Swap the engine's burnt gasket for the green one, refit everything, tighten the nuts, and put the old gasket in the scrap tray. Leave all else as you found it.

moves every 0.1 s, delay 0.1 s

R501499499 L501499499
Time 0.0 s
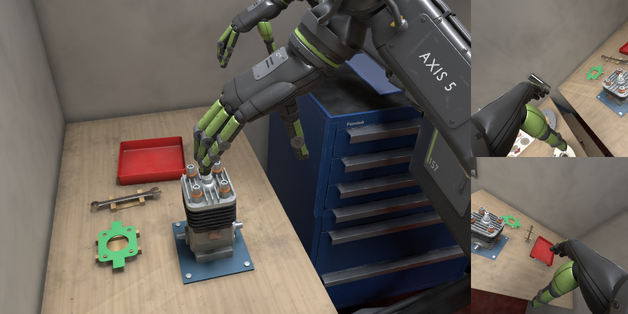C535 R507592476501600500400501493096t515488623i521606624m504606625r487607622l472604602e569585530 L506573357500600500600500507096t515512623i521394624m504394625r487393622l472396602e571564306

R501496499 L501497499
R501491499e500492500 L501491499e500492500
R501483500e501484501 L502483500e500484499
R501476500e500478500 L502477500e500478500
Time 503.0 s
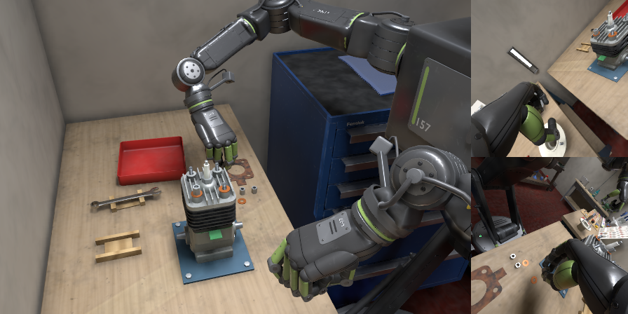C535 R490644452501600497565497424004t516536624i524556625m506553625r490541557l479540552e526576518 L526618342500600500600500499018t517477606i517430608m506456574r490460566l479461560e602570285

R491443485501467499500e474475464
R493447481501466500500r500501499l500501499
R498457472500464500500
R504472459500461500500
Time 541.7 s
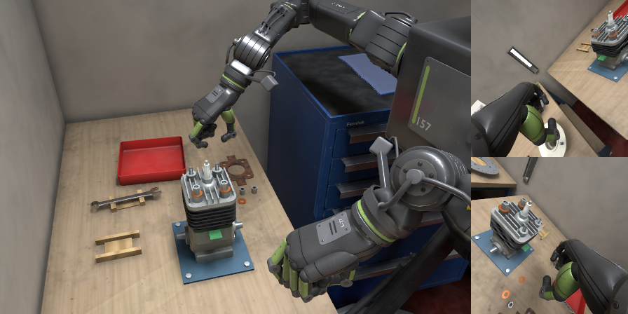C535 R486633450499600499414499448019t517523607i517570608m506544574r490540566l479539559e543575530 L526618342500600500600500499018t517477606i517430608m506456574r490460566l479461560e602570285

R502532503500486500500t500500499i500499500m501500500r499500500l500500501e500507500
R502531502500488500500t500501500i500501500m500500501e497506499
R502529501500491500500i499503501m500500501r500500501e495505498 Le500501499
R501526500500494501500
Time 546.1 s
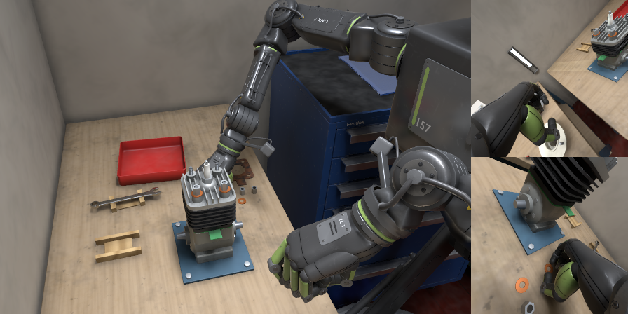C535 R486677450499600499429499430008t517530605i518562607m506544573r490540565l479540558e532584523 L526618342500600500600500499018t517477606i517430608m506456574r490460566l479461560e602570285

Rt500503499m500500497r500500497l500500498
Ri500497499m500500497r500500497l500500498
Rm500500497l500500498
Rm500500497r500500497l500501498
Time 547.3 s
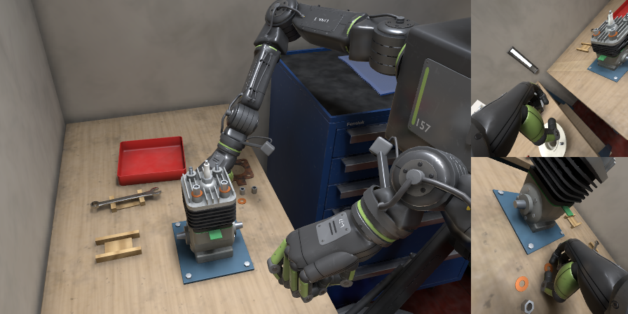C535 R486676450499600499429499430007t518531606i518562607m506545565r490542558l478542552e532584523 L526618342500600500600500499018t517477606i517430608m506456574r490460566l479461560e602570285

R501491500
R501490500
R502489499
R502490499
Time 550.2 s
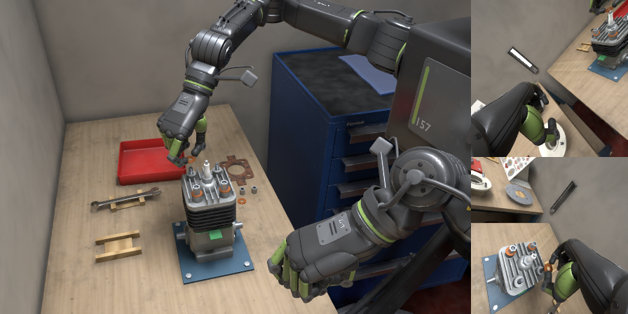C535 R476622420500600499442499419007t518531607i518562608m506545565r490542558l478542552e521568511 L526618342500600500600500499018t517477606i517430608m506456574r490460566l479461560e602570285

R501501500
hold
R501499500
hold
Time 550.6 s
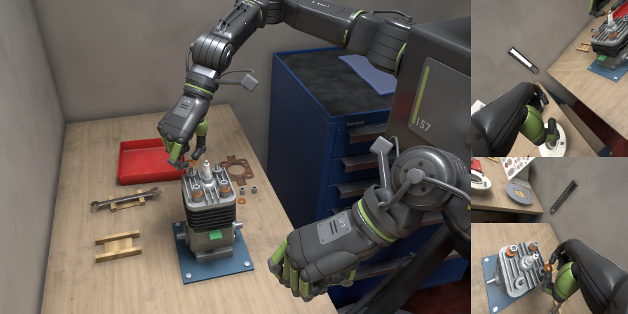C535 R476623420500600498442499419007t518531607i518562608m506545565r490542558l478542552e521569510 L526618342500600500600500499018t517477606i517430608m506456574r490460566l479461560e602570285

R501500500
R501501500
R501502500
R501503500
R500504500
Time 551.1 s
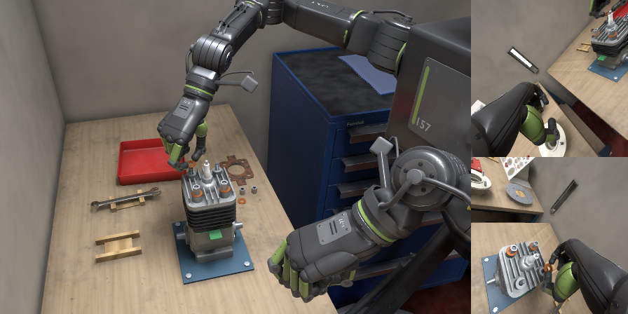C535 R476624420500600498442499419007t518531607i518562608m506545565r490542558l478542552e521569510 L526618342500600500600500499018t517477606i517430608m506456574r490460566l479461560e602570285

R500503500
R501503500e499497498
R502503500
R501503500
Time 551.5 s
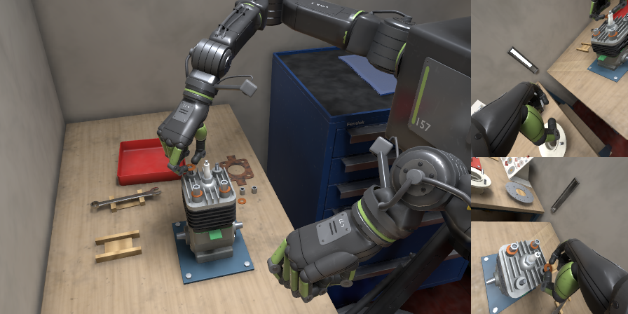C535 R475626420500600499442499419007t518531607i518562608m506545565r490542558l478542552e520569510 L526618342500600500600500499018t517477606i517430608m506456574r490460566l479461560e602570285

R501504500
R501504500
hold
R501500500
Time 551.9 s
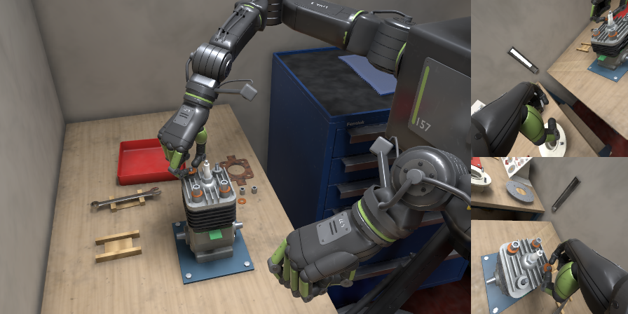C535 R475628420500600499442499419007t518531607i518562608m506545565r490542558l478542552e520569510 L526618342500600500600500499018t517477606i517430608m506456574r490460566l479461560e602570285

hold
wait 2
Rt500502499i500498499
Rt500500501i500499500
Rt500498500i500502500
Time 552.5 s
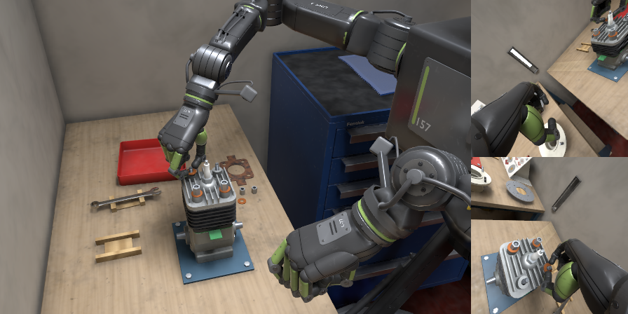C535 R475629420500600498442499419007t518531607i518562608m506545565r490542558l478542552e520569510 L526618342500600500600500499018t517477606i517430608m506456574r490460566l479461560e602570285

R502498500t500495500i500505500
R502497500t499493500i499509500m500499502r500500502l500500501
R501496500t499495500m500499505r500500503l501498503
R501493500m500499507r500500504l500499502
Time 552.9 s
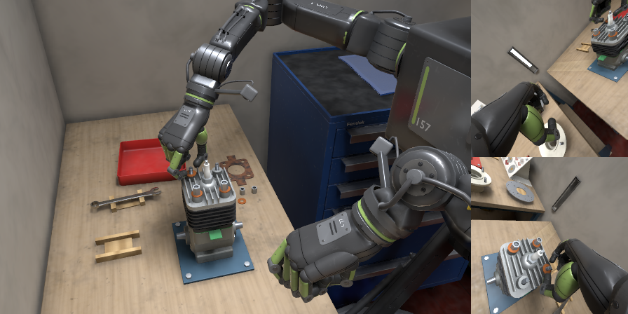C535 R475628420500600498442499419015t517525607i518568608m506544566r490542559l478542553e520569510 L526618342500600500600500499018t517477606i517430608m506456574r490460566l479461560e602570285

R501490500m500500506r500498505l501498504
R501486501500499500500m500500504
R502482503m500500503r500498504l501499503
R503483512500496500500r500500502
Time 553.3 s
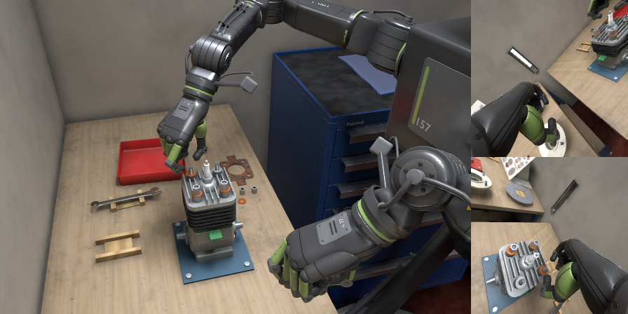C535 R475624420500600498442498418018t517524607i517570608m506543573r490540564l479539557e521568510 L526618342500600500600500499018t517477606i517430608m506456574r490460566l479461560e602570285

R504486523500492500500r500500502l500500502
R505490534500488500500
R507493539500485500500
R512500538500479500500
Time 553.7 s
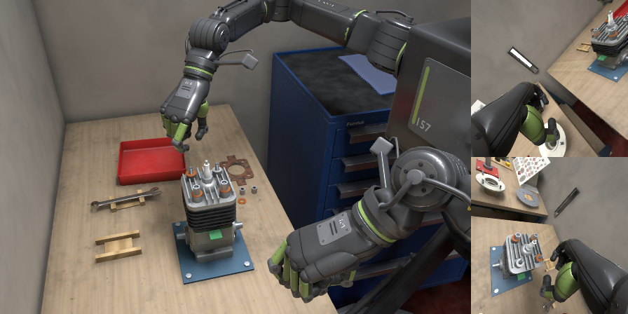C535 R476618429499600498451498413018t517524607i517570608m506543574r490540566l479539559e527570517 L526618342500600500600500499018t517477606i517430608m506456574r490460566l479461560e602570285

R516508533501472500500
R521516527501464500500
R525521522500459500500
R527523520500456500500e498503498
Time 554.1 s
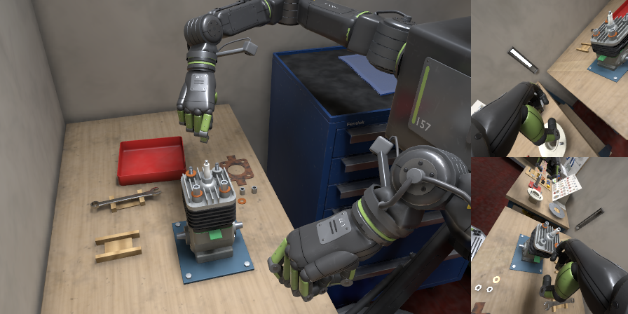C535 R484623446499600499498499400018t517524607i517570608m506543574r490540566l478539559e534574524 L526617342500600500600500499018t517477606i517430608m506456574r490460566l479461560e602570285

R526524520500457500500e495500496
R524527516500461500500e491502493
R522532511501465500500e489506492
R517538503501472500500e485508488
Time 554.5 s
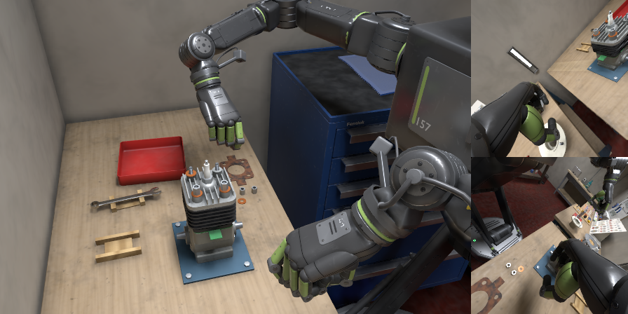C535 R495636453499600499556499417018t517524607i517570608m506543574r490540566l478539559e533576523 L526618342500600500600500499018t517477606i517430608m506456574r490460566l479461560e602570285

R513543496500479500500e484508485
R511545494500483500500
R510543495500486501500
R508539495500491501500
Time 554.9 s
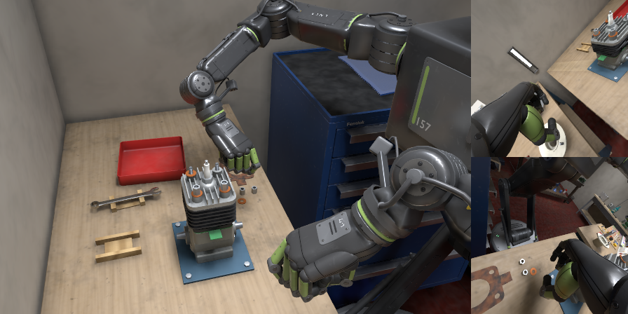C535 R500655452500600499579500439018t517524607i517570608m506543574r490540566l478539559e526580517 L526618342500600500600500499018t517477606i517430608m506456574r490460566l479461560e602570285

R505533496500495500500
R503524497
R502516498
R501508499
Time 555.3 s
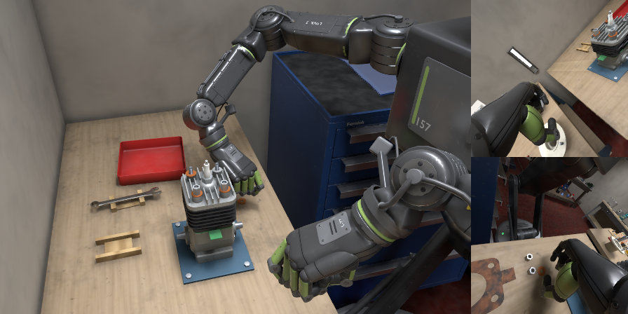C535 R502669451500600499583500444018t517524607i517570608m506543574r490540566l478539559e522585512 L526618342500600500600500499018t517477606i517430608m506456574r490460566l479461560e602570285

R501501499
hold
hold
R501503500
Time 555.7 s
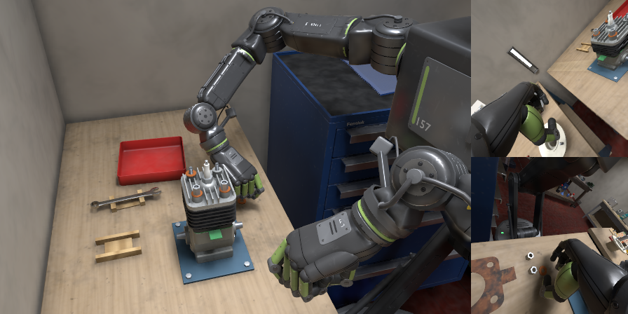C535 R502670450499600499583500444018t517524607i517570608m506543574r490540566l478539559e521586511 L526618342500600500600500499018t517477606i517430608m506456574r490460566l479461560e602570285

R501508500
R501510500
R501510500e496501495
R501508500
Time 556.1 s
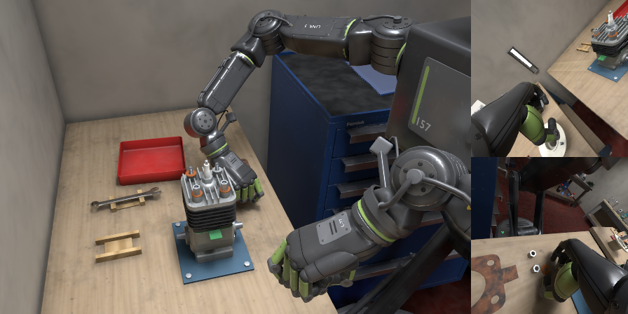C535 R502674451499600499583500444018t517524607i517570608m506543574r490540566l478539559e521588511 L526618342500600500600500499018t517477606i517430608m506456574r490460566l479461560e602570285

R501505499
R501504500
R501503500
hold
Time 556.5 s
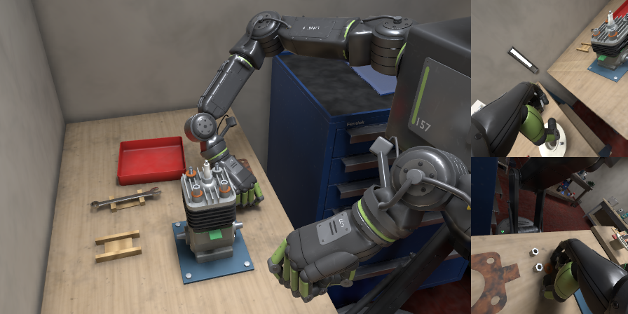C535 R501677450499600499583500444018t517524607i517571608m506543574r490540566l478539559e520588509 L526618342500600500600500499018t517477606i517430608m506456574r490460566l479461560e602570285

hold
Rt501505500i500495501
hold
hold
Ri500495500
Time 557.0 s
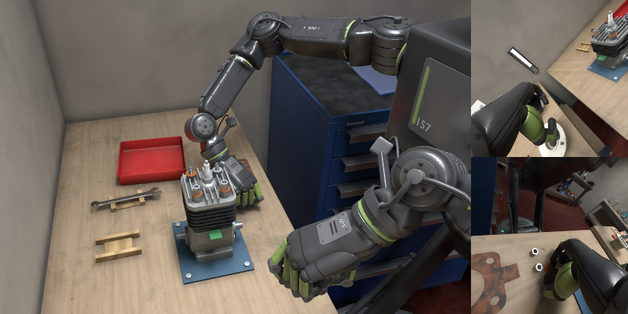C535 R501677450499600499583500444013t517527607i517567608m506543574r490540566l478539559e520588509 L526618342500600500600500499018t517477606i517430608m506456574r490460566l479461560e602570285

hold
Rt500501500i500496500
Rt500502500
Rt500503500
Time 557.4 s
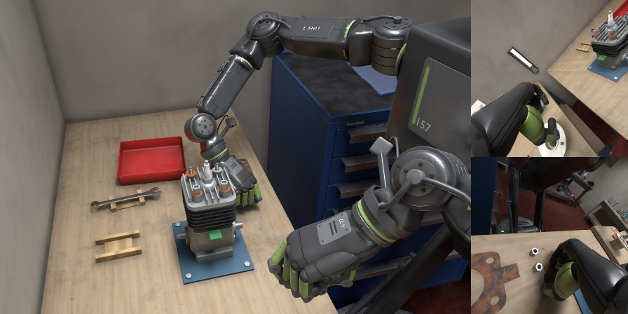C535 R501677450499600499583500444008t517530606i518562607m506543574r490540566l478539559e520588509 L526618342500600500600500499018t517477606i517430608m506456574r490460566l479461560e602570285

Rt500500499i500499500
Rt500502499i500497499m500500498r500500498l501500499
Ri501496499m500500497r500500497l501500497
Rm500500497
Rt500503499m500500497r500500497
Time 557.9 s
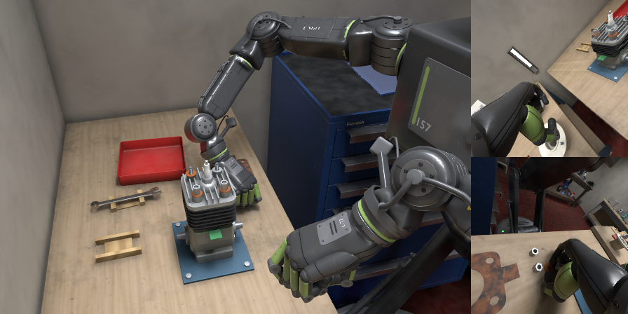C535 R501677450499600499583500444007t518531606i518562607m506543572r490540564l479539558e520588509 L526618342500600500600500499018t517477606i517430608m506456574r490460566l479461560e602570285

Rm500500497r500500497l500500498
Rm500500497l500500498
Rm500500497r500500497l501501498
R501500501m500500497r500500497l501501498
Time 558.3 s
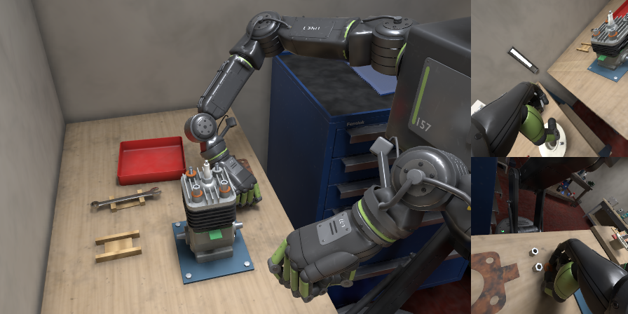C535 R501677450499600499583500444006t518531606i518562607m506543568r490540561l479539555e520588509 L526618342500600500600500499018t517477606i517430608m506456574r490460566l479461560e602570285

R501498501
R501495501m500501498r500501498l500501498
R501492501
R502491500
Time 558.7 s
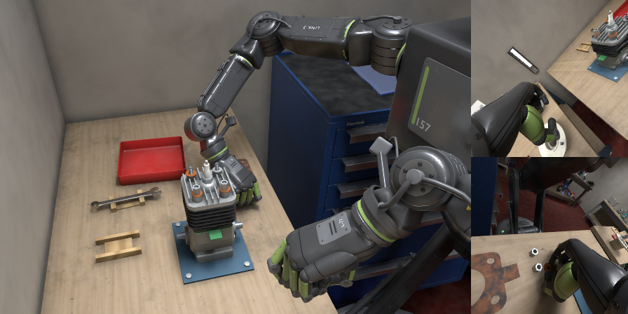C535 R501676450499600499583500444007t518531606i518562608m506544566r490540559l479541553e520588509 L526618342500600500600500499018t517477606i517430608m506456574r490460566l479461560e602570285

R501490500
R501489500m500500499r500502499
R501489500
R501491500
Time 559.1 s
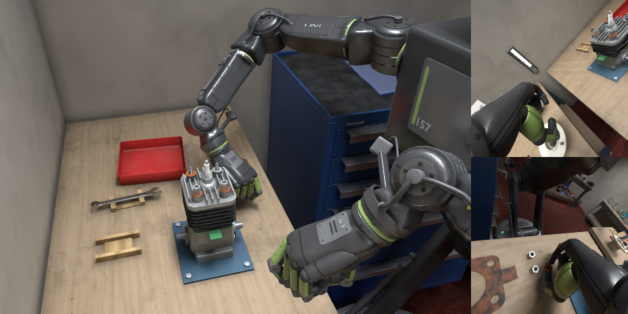C535 R502672451499600499583500444007t518531606i518562608m506544565r490542558l479541552e521586511 L526618342500600500600500499018t517477606i517430608m506456574r490460566l479461560e602570285

R501494499
hold
R501498500
hold
hold
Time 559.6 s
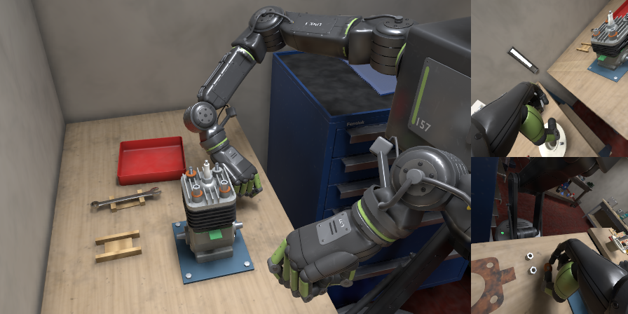C535 R502670451499600499583500444007t518531606i518562608m506544564r490543557l479541552e521586512 L526618342500600500600500499018t517477606i517430608m506456574r490460566l479461560e602570285

R499490500500508500500
R497478500500517500500
R494466501500527501500
R492458502500534501500
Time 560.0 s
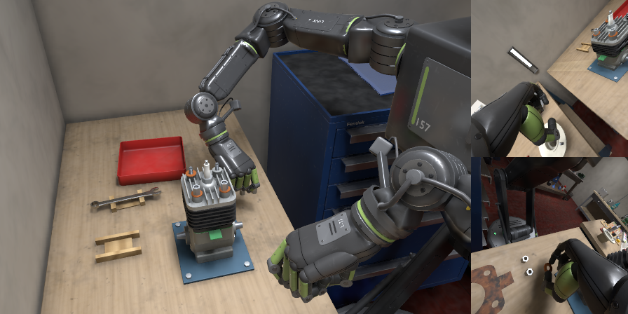C535 R500663451499600499572500430007t518531606i518562608m506544564r490543557l479541552e524584515 L526618342500600500600500499018t517477606i517430608m506456574r490460566l479461560e602570285

R492455501500538500500
R492457499500539499500
R493463497500540499500
R493469495500542500500
